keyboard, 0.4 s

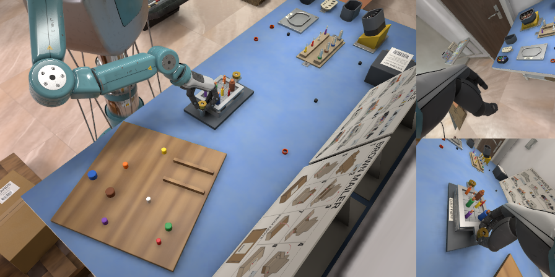R -19 793 783, 0 100 0, 99 0 16, 16, tips 11 31 124, 25 62 124, 6 62 124. L 102 610 1516, 0 100 0, -95 0 -31, 26, tips 15 -18 124, 15 -75 125, 7 -43 74. Base. Camera 858, 0 78 63, 100 0 0

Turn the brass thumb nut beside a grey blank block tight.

R> i1 e5 x15 thumb 2 0 0
